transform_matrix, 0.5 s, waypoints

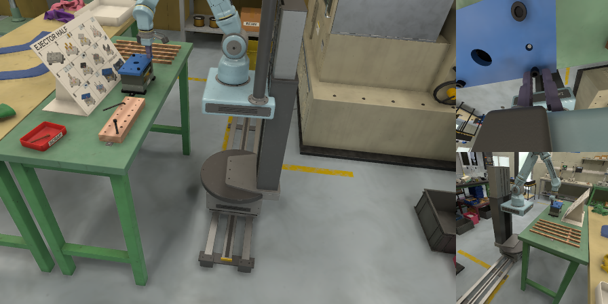R 450 15 947, 0 0 -100, -7 -100 0, 16. Base. Camera 18 1475 1597, 2 -78 -63, -100 -7 4
matrix: 0.998 -0.068 -0.003 0.450 -0.068 -0.998 0.004 0.015 -0.003 -0.003 -1.000 0.947; gripper: 0.016
base: 0.000 0.000 0.000

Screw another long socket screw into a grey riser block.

matrix: 0.998 -0.070 0.002 0.449 -0.070 -0.998 0.000 0.022 0.002 0.000 -1.000 0.946
base: 0.000 0.000 -0.001
